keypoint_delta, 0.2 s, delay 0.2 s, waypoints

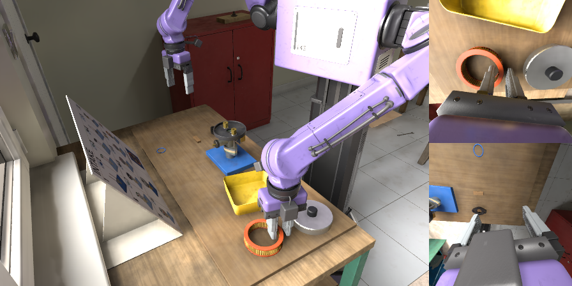R -146 414 1001, 0 100 0, -70 0 72, 94. L 118 572 484, 0 100 0, 97 0 24, 26. Base. Camera 606, -3 55 83, 100 6 0

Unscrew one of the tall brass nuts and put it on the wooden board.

R501499500 L494449515501500499501500500 B500500500
